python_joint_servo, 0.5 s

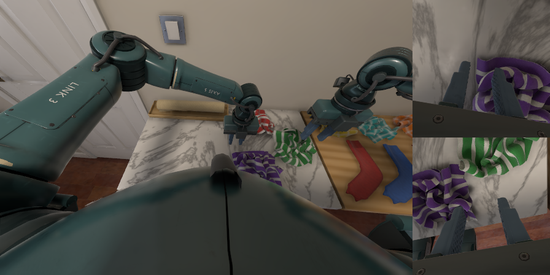R joints 113 68 -115 119 -84 83 -131, 384 -298 1032, -1 1 -100, 0 -100 -1, 41. L joints 93 -2 -112 81 -83 68 -95, 416 -78 924, -1 -1 -100, 5 -100 1, 29. Torso joints 458. Base. Head 6 54. Camera 102 7 1376, 58 6 -81, 10 -100 0
right.servo_j([1.974, 1.188, -2.015, 2.080, -1.464, 1.442, -2.290])
right.gripper.move(0.041)
left.servo_j([1.621, -0.043, -1.961, 1.422, -1.449, 1.185, -1.660])
left.gripper.move(0.029)
torso.move(0.458)
base.move(0.000, 0.000, 0.000)
head.move(0.098, 0.951)

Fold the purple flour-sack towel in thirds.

right.servo_j([1.974, 1.187, -2.015, 2.080, -1.464, 1.442, -2.290])
left.servo_j([1.549, -0.087, -2.016, 1.401, -1.501, 1.121, -1.404])
left.gripper.move(0.025)
head.move(0.099, 0.949)
